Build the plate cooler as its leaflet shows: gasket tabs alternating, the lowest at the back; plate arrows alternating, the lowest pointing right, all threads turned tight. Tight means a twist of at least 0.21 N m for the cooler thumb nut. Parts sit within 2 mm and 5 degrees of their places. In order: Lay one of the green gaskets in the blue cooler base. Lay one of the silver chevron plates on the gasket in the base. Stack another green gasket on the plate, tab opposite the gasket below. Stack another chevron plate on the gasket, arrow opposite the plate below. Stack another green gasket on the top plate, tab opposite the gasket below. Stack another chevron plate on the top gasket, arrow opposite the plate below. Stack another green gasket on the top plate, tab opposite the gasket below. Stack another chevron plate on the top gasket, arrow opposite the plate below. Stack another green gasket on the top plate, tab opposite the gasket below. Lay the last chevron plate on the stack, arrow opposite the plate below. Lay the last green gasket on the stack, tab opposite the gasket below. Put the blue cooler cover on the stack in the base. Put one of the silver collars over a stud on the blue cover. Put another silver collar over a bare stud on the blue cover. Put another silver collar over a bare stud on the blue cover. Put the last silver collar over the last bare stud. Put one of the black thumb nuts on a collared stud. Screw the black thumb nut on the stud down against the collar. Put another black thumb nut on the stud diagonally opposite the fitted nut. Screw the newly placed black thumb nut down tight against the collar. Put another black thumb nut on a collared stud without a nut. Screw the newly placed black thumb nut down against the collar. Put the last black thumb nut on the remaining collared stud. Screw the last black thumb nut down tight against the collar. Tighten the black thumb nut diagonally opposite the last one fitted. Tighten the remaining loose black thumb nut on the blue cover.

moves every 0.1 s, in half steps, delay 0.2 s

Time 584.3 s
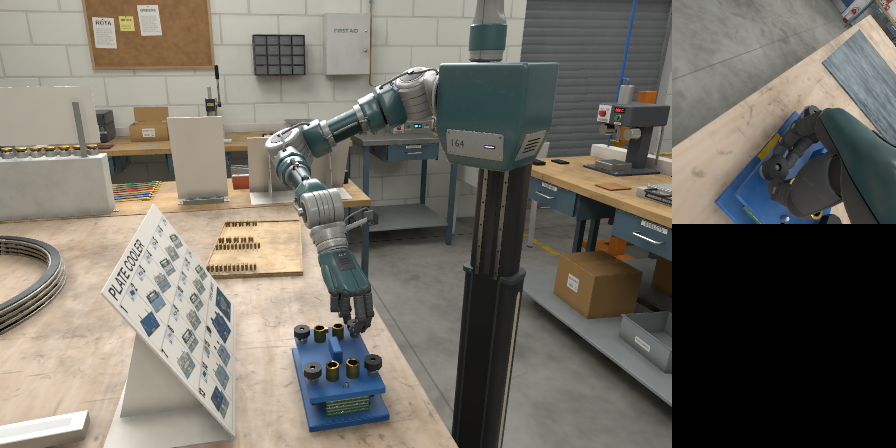C518 R510614448497600500545502411019t514531623i524567625m506563624r490543556l478542551e475550545

Rt512519493m499492497
hold
R504498502t515519494i497489497m499491497
Rt512516495i497491497m500493497
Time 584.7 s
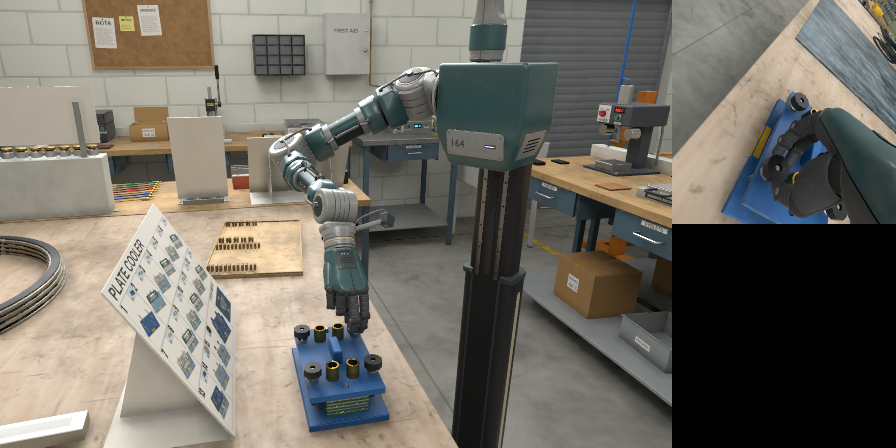C518 R510614448497600500520501402018t510532623i525566625m506564624r490543556l478542551e477554548

Rt505506499i499496499m500498499
Rt500499500i500500499m500501500
Rt500499500i500501500m500502500
Rt501498500i500502500m500502500
Rt501498500i500502500m501503500
Rt501494500i500504500m501505500r500499501l500500501
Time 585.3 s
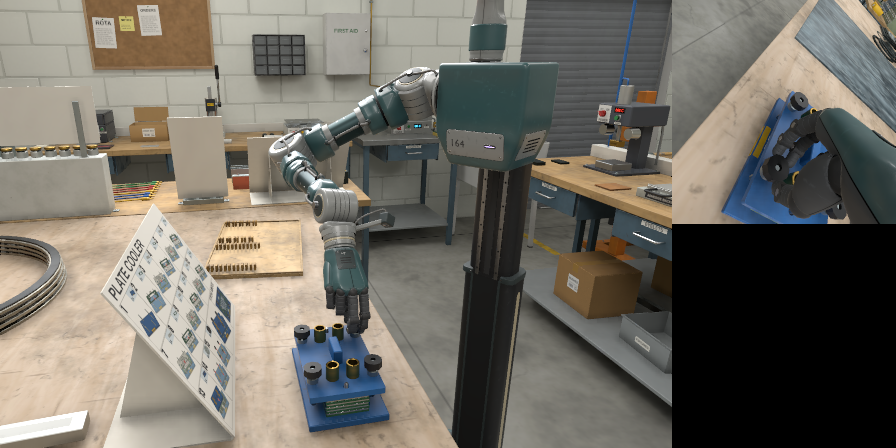C518 R510614449497600500520501402021t510530623i525569625m505566625r490543556l478542551e477554548

Rt503493500i499504500m501505500r500498503l501498503
Rt503494501i499502501r501497504l500499503
Rt503497501i499499501r500499506l501498505
R503496500m500500501r500499505l500499503
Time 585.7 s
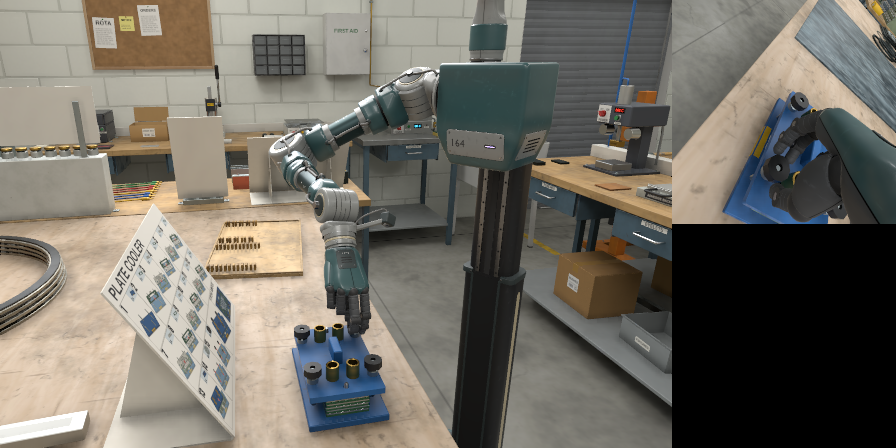C518 R510614449497600500520501402031t511525623i525572625m506570625r490542557l478541552e477554548

R499472499i500499500r500500504l500500503
R492444494t501498500i500502499m500502500l500500502
R467440482t501492500i500508500m500508500r500500502l501499502
R440456468t501487500i500512500m500513500l500500501
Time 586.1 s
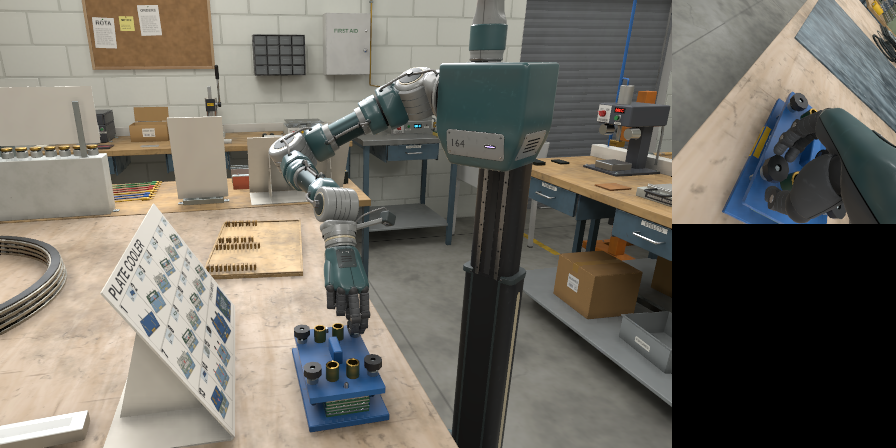C518 R510612449497600501520501402034t514522624i524572626m506572625r490540564l478540557e477553548

R419468458i500510500m500510500l500500501
R414472455l500500501
R411474455e493474469
R416476458e494476467
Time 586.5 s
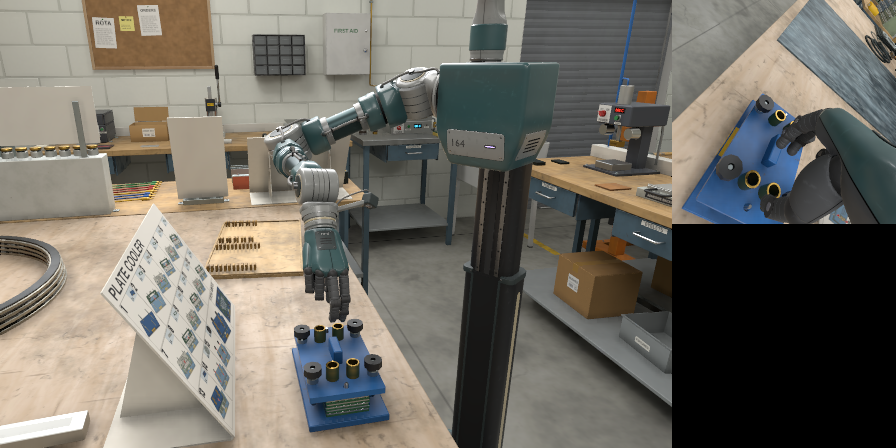C518 R499602443497600501520501402056t515511624i524582626m506583625r490540566l478539559e474547545

R446482471
R481492488
hold
hold
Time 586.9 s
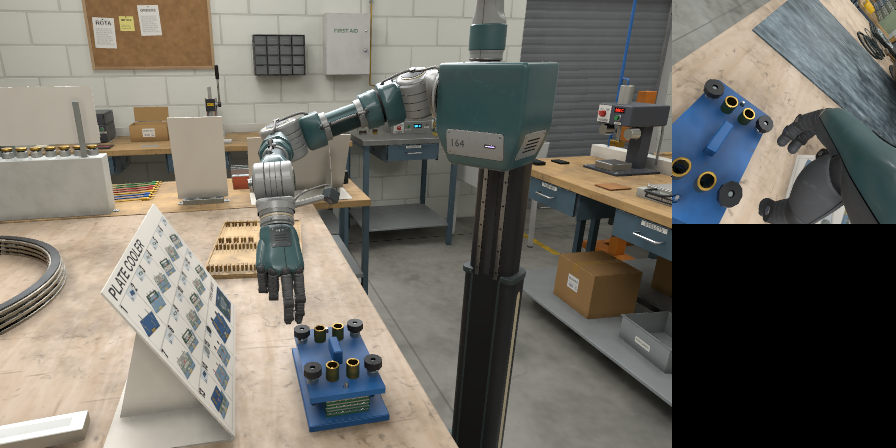C518 R482598434498600501520501402060t515509624i524584625m506584625r490540566l478539560e473542538

hold
hold
hold
R503502500
hold
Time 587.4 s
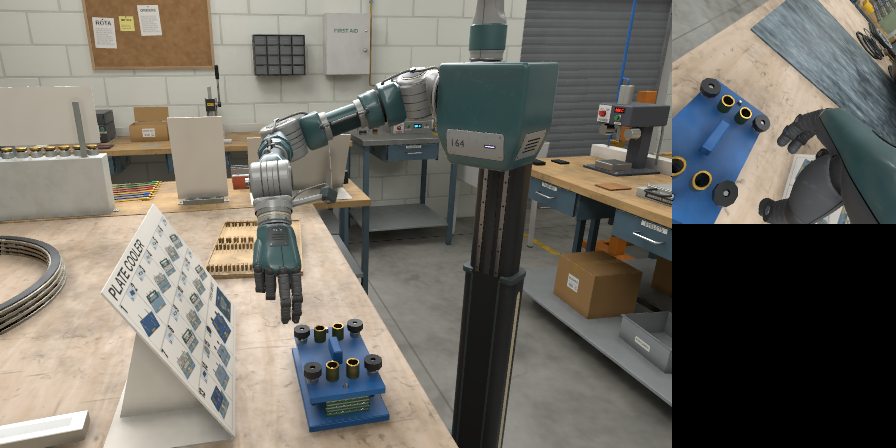C518 R482598434497600501520501402060t515509624i524584625m506584625r490540566l478539560e473542538

hold
hold
hold
hold
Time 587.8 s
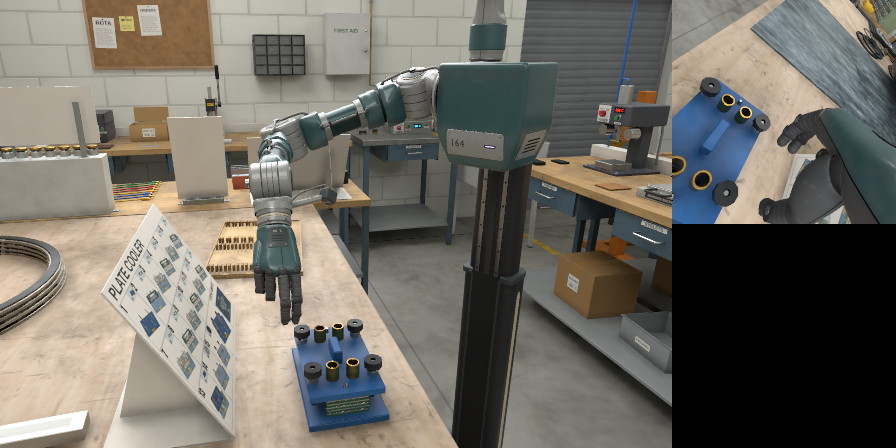C518 R482598434497600501520501402060t515509624i524584625m506584625r490540566l478539560e473542538

hold
hold
hold
hold
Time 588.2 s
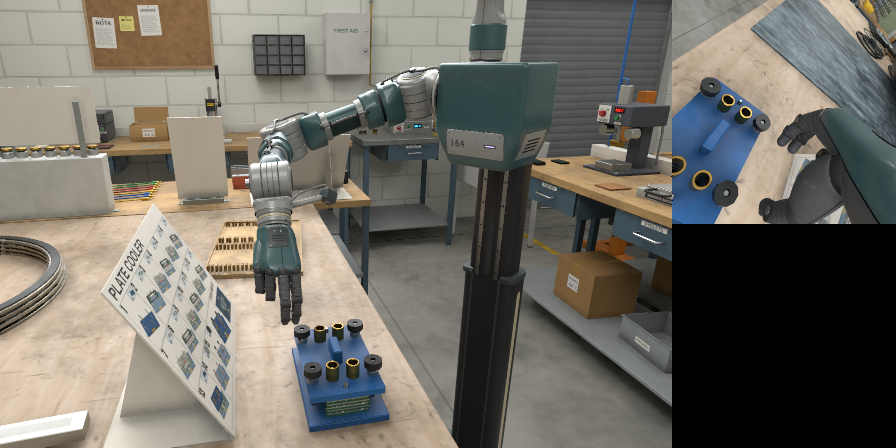C518 R482598434497600501520501402060t515509624i524584625m506584625r490540566l478539560e473542538

hold
hold
hold
hold
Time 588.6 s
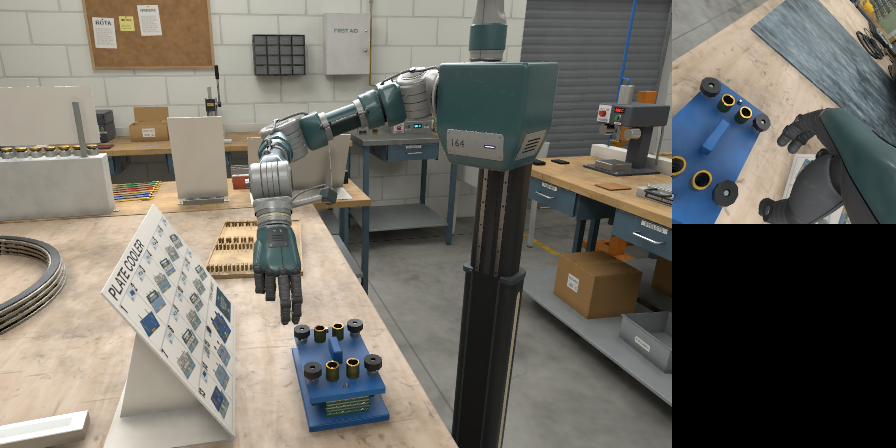C518 R482598434497600501520501402060t515509624i524584625m506584625r490540566l478539560e473542538

done
